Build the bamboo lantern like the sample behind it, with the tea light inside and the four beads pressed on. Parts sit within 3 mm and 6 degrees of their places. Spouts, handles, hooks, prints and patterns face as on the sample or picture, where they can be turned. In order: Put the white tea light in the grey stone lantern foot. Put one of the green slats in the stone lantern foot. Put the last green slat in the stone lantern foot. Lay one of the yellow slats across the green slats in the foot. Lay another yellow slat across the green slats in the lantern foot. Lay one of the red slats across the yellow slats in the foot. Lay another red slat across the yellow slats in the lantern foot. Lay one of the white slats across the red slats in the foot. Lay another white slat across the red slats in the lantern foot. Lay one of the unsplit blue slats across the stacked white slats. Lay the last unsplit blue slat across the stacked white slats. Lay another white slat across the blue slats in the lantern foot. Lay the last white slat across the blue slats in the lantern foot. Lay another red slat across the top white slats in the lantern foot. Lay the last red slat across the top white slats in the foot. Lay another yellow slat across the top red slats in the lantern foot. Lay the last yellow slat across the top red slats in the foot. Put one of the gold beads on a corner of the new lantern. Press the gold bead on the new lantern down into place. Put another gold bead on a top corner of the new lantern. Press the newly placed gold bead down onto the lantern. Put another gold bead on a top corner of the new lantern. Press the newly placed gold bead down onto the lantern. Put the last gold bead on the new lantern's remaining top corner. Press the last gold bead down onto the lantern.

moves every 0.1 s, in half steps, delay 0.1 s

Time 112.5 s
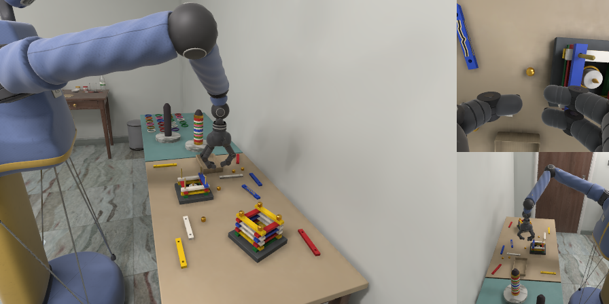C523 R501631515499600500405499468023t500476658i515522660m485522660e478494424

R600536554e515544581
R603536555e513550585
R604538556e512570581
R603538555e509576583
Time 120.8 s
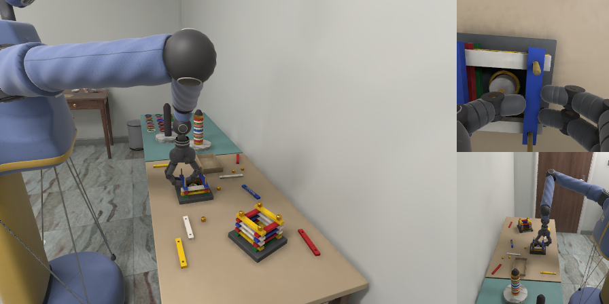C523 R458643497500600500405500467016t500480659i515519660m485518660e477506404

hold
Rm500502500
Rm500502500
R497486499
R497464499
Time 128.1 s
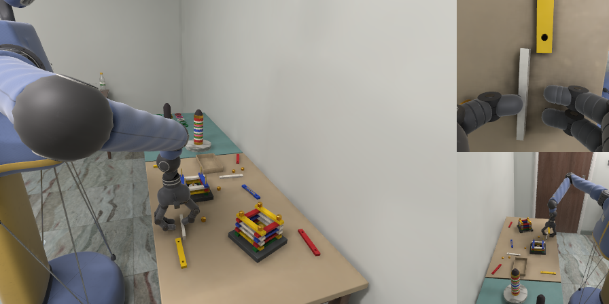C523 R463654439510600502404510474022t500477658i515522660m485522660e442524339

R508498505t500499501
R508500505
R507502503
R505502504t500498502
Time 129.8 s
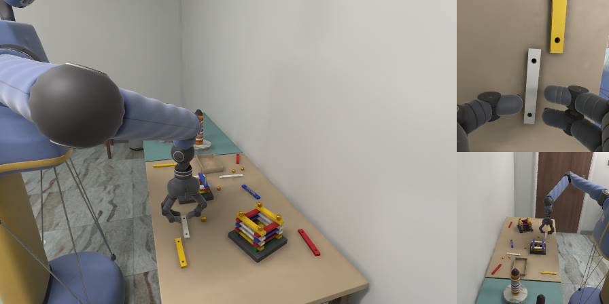C523 R468647440500600500404500473023t500476659i515522660m485522660e446520343

hold
hold
R498514501e503504505
R498532501e505508504
R498542501e507514507
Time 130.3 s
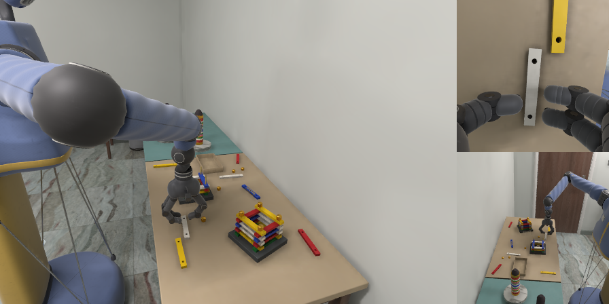C523 R468649440500600500404500473023t500476659i515522660m485522660e446520344

R497542499
R497530499
R497516499
R498506501
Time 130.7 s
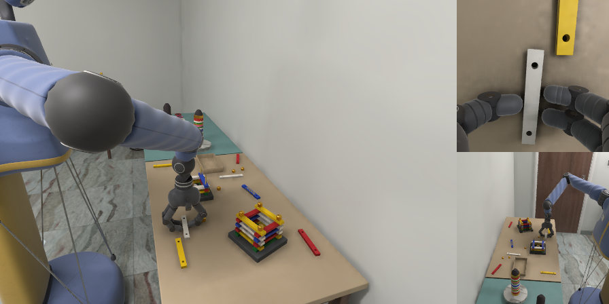C523 R468658440500600500404500473023t500476659i515522660m485522660e448523346

hold
hold
Rt500505500i500496500m500496500
R498498501
Ri500496500m500496500
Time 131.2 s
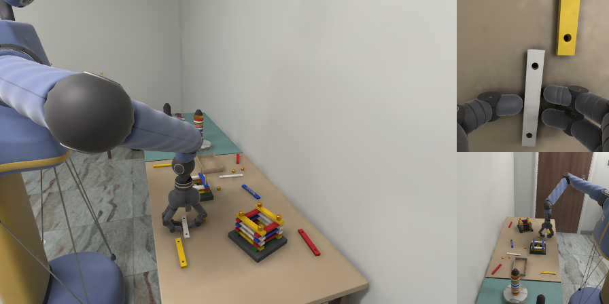C523 R468658440500600500404500473021t500477658i515521660m485521660e448524346

Rt500503500i500496500m500496500
Rt500499500i500500501m500500501
Rt500501498i500499499m500499499
Rt500503497i500498498m500498498
Ri500497498m500497498
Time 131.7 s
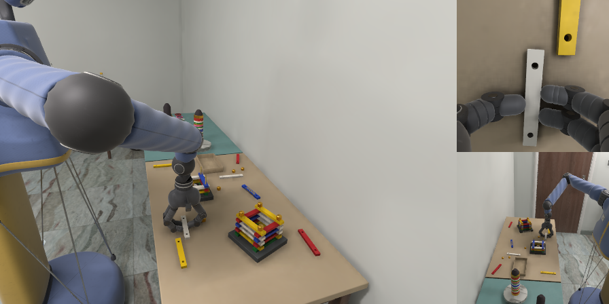C523 R468658440500600500404500473015t500480658i515518660m485518660e448524346

Rt500505499i500496499m500496499
Rt500504499
hold
Rt500504498
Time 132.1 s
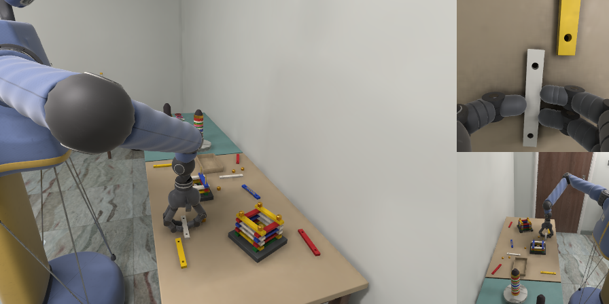C523 R468658440500600500404500473013t500481658i515517659m485517659e448524346

Rt500505498i500496499
hold
R497492502
R497482502500502500500
R498468511500508500500
R500452526500520500500
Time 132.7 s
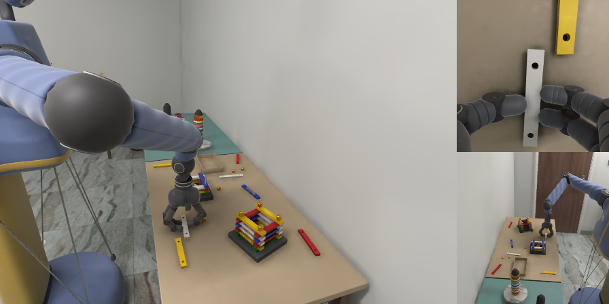C523 R468657440500600500403500474013t500481658i515517660m485517660e448523345

R500444543500534500500
R501442559500546500500e531474544
R502442568498552501500e539468553
R500442569498554501500
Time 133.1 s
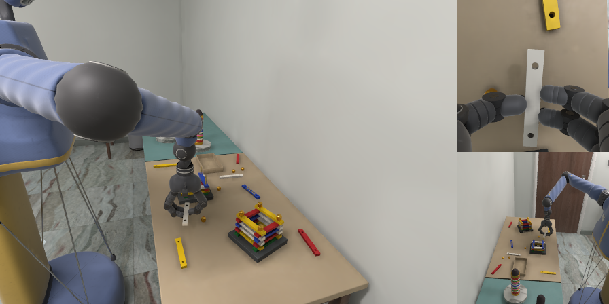C523 R468646449500600501400500497013t500481658i515517660m485517660e452519351

R500442569500556500500
R500444569500556500500
R501444571500556500500e532472556
R499448572500556500500e532470563
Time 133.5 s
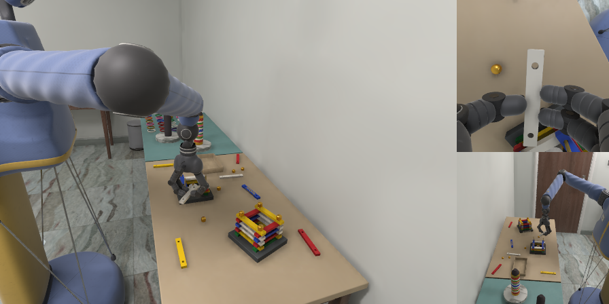C523 R469634463500600500407500538013t500481658i515517660m485517660e460513363

R500460574500558500500e532462570
R500478574501558502500e529458574
R500492577501560502500e529474574
R500498574500560500500
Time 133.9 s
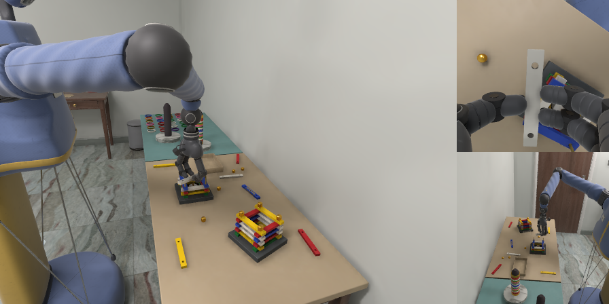C523 R470626481500600500436500577013t500481658i515517660m485517660e469503383

R501504564500552500500
R499508546502536499500
R498506530502522499500
R496502512
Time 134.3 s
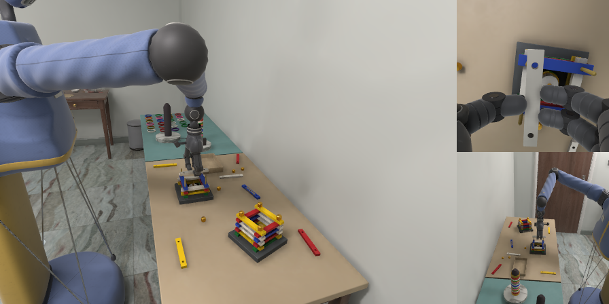C523 R471627493500600499463501593013t500481658i515517660m485517660e473504392

hold
R497498499
hold
R500500493500502500500
